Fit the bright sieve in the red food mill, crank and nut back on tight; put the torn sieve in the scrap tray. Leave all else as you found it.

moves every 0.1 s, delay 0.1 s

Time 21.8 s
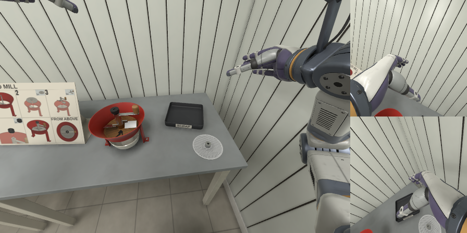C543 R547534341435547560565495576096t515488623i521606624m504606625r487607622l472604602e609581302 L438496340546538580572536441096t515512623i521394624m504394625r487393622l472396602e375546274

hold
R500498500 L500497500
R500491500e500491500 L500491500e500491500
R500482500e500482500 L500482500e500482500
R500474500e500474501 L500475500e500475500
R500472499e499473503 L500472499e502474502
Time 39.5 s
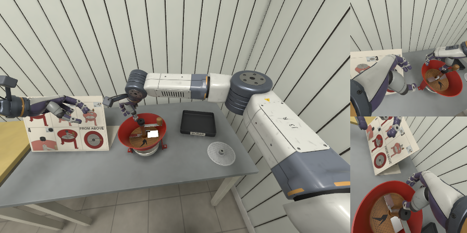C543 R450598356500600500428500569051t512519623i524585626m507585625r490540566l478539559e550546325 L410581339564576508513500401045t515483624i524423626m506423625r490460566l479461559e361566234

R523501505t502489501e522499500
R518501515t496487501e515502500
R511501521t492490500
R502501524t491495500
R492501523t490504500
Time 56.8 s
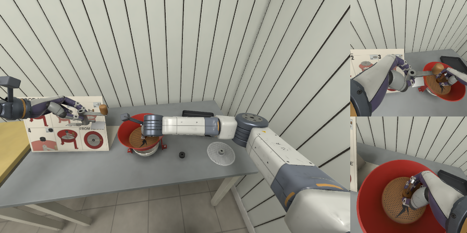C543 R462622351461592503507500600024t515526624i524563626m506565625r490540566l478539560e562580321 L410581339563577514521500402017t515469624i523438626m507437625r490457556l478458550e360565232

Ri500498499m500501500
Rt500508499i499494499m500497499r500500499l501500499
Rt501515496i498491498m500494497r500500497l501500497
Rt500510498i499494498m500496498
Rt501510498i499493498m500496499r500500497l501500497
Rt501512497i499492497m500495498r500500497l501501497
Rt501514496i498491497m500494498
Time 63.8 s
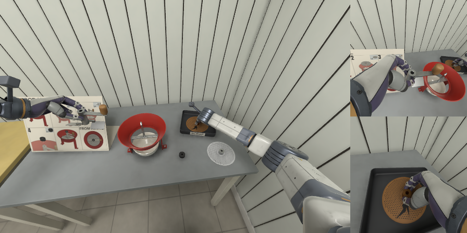C543 R538648399470592524562500578020t515527624i524561625m507563625r490543556l478542550e591599304 L410580339563577514521500402017t515469624i523438626m507437625r490457556l478458550e360565232

Re483526488
Re481525488 Lm498512496
Re479523488
Re477522488
Re474521488
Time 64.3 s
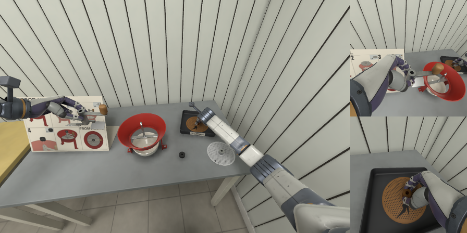C543 R538648399469592524562500578020t516527624i524561625m507563625r490543556l478542550e582612298 L410581339563577514521500402016t515469624i523438626m505437625r490457556l478458550e360565232

Re472520488 Lt504473490i498516494m500511496
Re470518489
Rt503517496i498489497m499494498e470516490
Rt501506499i499496499m500498499
Rt500499500i500501500m500501500e490504497
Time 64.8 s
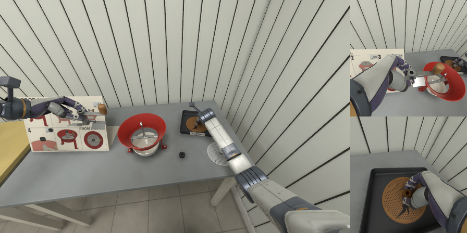C543 R538648400469592524562500578020t516527624i524561626m507563625r490543556l478542550e569621292 L410581339563577514521500402016t515469624i524438626m505438625r490457556l478458550e361565232

Rt500497500i500503500m501503500
Rt500496500i500505500m500505500
Rt500487500i501516499m500514500r500499502l500499501
Rt500489500i499514499m500512500r500498506l501498505
Rt500495500i499509500m500508500r500499504l500498504
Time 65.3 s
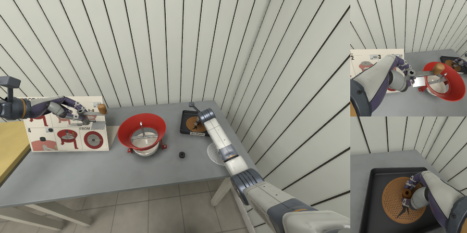C543 R538648399470592525563500578033t515521624i525569626m507570625r490543556l478542551e566622292 L410581339563577514521500402016t515469624i524438626m505438625r490457556l478458550e360565232

Ri499502500m500502500r501497504l501499506
Rr501498504
Rl501499504
Rr500500502l500500502
Rr500500502
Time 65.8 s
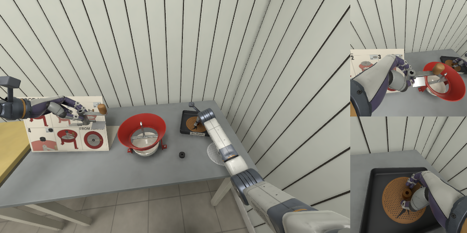C543 R538648399470592525563500578047t515516624i524577625m507578625r491539564l479539559e566622292 L410581339563577514521500402016t515469624i524438626m505438625r490457556l478458550e360565232

Rr499501501l500500501
R500499500r499501501
R500493500r500501501
R500484499
R501470498
R502460496500502500500
R507459484500506500500
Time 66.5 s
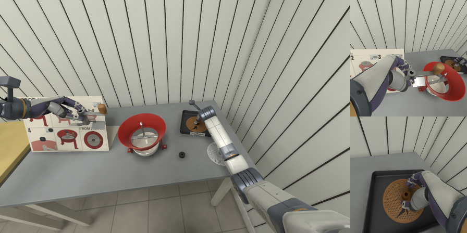C543 R538643399470592525563500578047t515516624i524577625m507578625r490540566l479539560e567621292 L410581339563577514521500402016t515469624i524438626m505438625r490457556l478458550e360565232

R511467469499511500500
R516480457499516500500
R518491452500518500500
R519498449500519500500e506518471
R519499449499519500500e506516472
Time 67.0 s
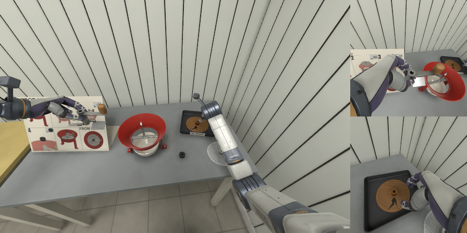C543 R544629385475592530577500564047t515516624i524577625m507578625r490540566l479539560e568625287 L410581339563577514521500402016t515469624i524438626m505438625r490457556l478458550e360565232

R520499449499519500500e504514473
R520499449499519500500e502513473
R519499449499519500500e502512473
R519499450499519500500e501511474
R519499450499519500500e489513471
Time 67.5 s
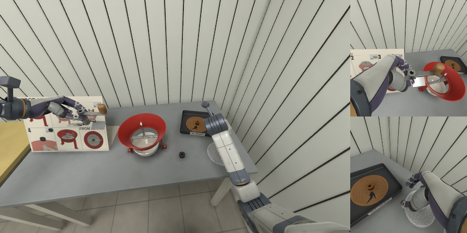C543 R554628360485592537593500537047t515516624i524577625m507578625r490540566l479539560e570632273 L410581339563577514521500402016t515469624i524438626m505438625r490457556l478458550e360565232

R519500451500519500500e468516464
R517505455499518499500e463514462
R515512462499517499500e473510465
R511516479499511499500e488505475
R506518494500506500500e495503485
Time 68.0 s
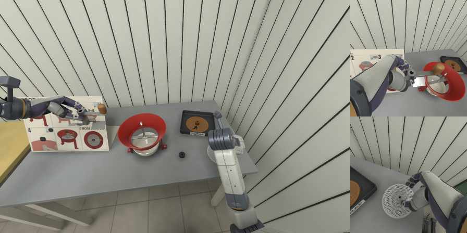C543 R563629338497592539600500508047t515516624i524577625m507578625r490540566l479539560e560638257 L410581339563576514521500402016t515469624i524438626m505438625r490457556l478458550e361565232

R502513502
hold
hold
hold
hold
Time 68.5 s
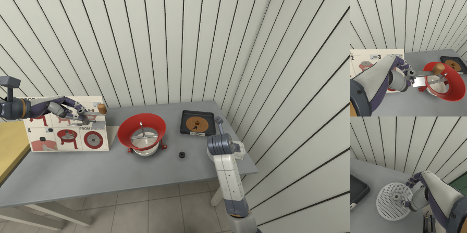C543 R565634337499592539600500502047t515516624i524577625m507578625r490540566l479539560e558639253 L410581339563577514521500402016t515469624i524438626m505438625r490457556l478458550e361565232

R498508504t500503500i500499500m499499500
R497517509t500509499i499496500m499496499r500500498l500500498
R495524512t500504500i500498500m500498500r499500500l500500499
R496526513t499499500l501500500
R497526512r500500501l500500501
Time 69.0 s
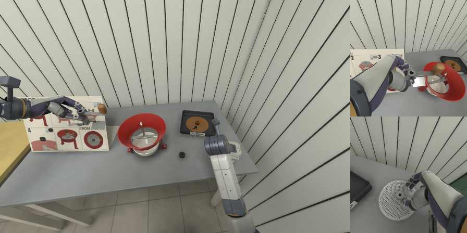C543 R563640340499592539600500502039t516522624i524575625m506575625r490540565l478539559e557639252 L410581339563577514521500402016t515469624i524438626m505438625r490457556l478458550e361565232

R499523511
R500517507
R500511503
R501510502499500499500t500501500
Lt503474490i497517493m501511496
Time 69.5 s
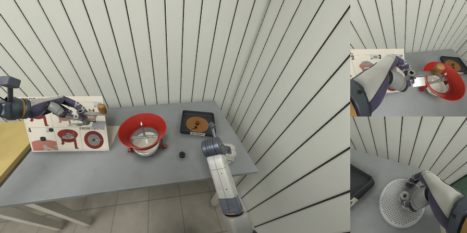C543 R562649344498592539600501503045t514516624i524575625m507576625r490540566l478539560e556639251 L410581339563577514521500402016t515469624i524438626m505438625r490457556l478458550e361565232

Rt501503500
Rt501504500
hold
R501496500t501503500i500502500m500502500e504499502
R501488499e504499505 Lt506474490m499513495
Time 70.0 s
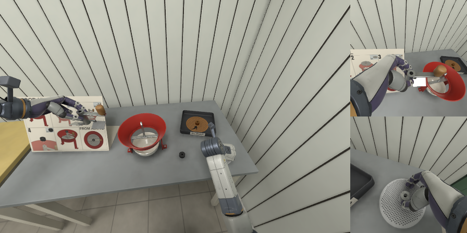C543 R562649344499592539600500503045t515516624i524575625m507576625r490540566l478539560e556639251 L410581339563577514521500402016t513469624i525439625m506437626r490457556l478458550e361565232

R499478496500498500500
R496469490500495500500t501503500
R493469486500493500500t500501500
R493476486500493500500t500499500
R495487490500494500500
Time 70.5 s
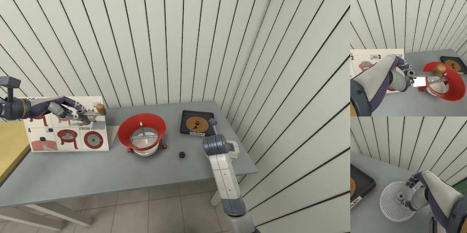C543 R561638340497592539600500509044t516518624i524577625m507577625r490540566l478539560e558639252 L410581339563577514521500402016t514469624i525439625m505438625r490457556l478458550e361565232

R498495495
hold
Rt500499500
hold
R500501500t500501500
R501508503t500506500i500498500m500498500r500500499l501500499
R501515506t500501500i499500500m499500500r500500501l501500500 Lt506473490
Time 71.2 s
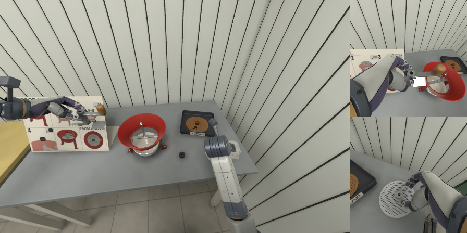C543 R560636338495592539599500513046t515517624i524577625m507577625r490540566l478539560e558639251 L410581339563577514521500402016t514469624i525439625m505438625r490457556l478458550e361565232

R501521509t500505499i500497500m500497500r500500499l500500499e504501496
R501523510t500498500i500499500m500499500r500500501l500500501
R501523511
R500520510i500501500
R499515506
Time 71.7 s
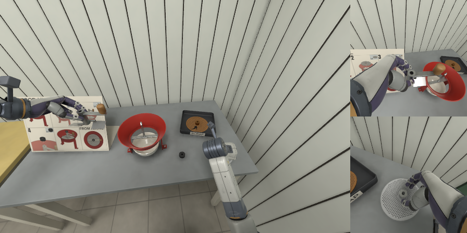C543 R560645342495592539599500513041t515519624i524575625m506575625r490540566l479539560e559639250 L410581339563577514521500402016t515469624i525439625m505438625r490457556l478458550e360565232

R499510503
R500505501
hold
hold
Re505499501
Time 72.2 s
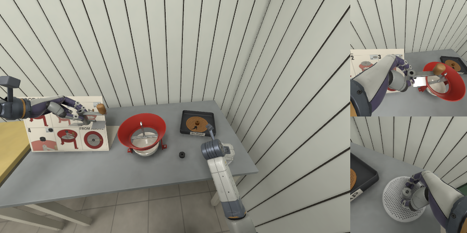C543 R560649344495592539599500513042t515518624i524576625m506575625r490540566l479539560e559640249 L410581339563577514521500402016t515469624i525439625m505438625r490457556l478458550e361565232

Rm500501501e521498506
R500500500e537495512
Rm500501501e546492517
Re546488519
Re545485520
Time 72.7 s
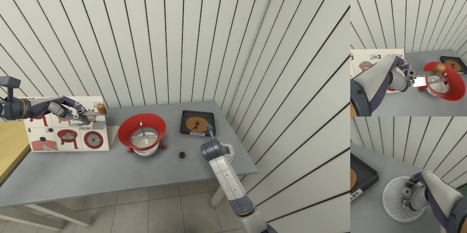C543 R560649344496592539599499513043t515518624i524576625m507575625r490540566l479539560e570638253 L410581339563577514521500402016t515469624i525439625m505438625r490457556l478458550e360565232

Rm499502500e541483521
Re538481522
Re536479522
Re533477523
Re530476523 Lt506473490i496518493m501512495
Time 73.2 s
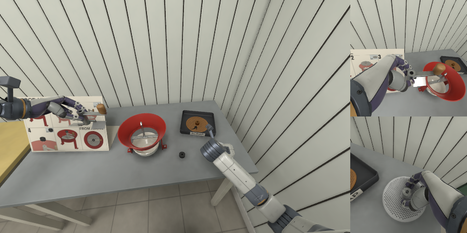C543 R560649344496592539599499513043t515518624i524576625m506576625r490540566l479539560e590629264 L410581339563577514521500402016t515469624i525439625m505438625r490457556l478458550e361565232

Re527475523
Re525473523
Re522472523
Rt500505500i500496500m500496500e519473521
Re512482514
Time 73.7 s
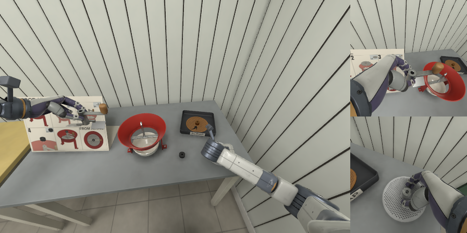C543 R560649344496592539599499513043t515518624i524576625m506576625r490540566l479539560e603617275 L410581339563577514521500402016t517470625i524439625m507439625r490457556l478458550e361565232

R500500500t500505500i500495500m500495500
Rt500504500i500496500m500495500
Rt500504500i500496500
Rt500504500i500496500m500495500 Lt503472489i497517493m499510495
Rt500504500i500496500m500495500
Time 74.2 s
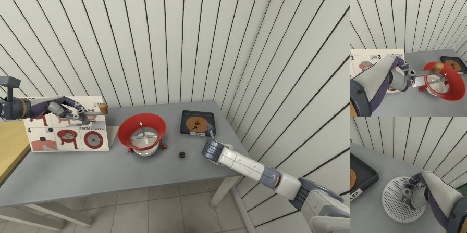C543 R560649344495592539599499513029t516525625i524569625m506570625r490540566l479539560e606612279 L410581339563577514521500402016t517470625i524439625m507439625r490457556l478458550e361565232

Rt499505500i500496500
Rt499500500i500495500m500495500
Rt500503499i500499500m500499500
R500500500t501512496i499496498m500496498r500500498l500500498
Rt502521494i499493498m500493497r500500497l501500497
R500499500t502522493i499490497m500491496
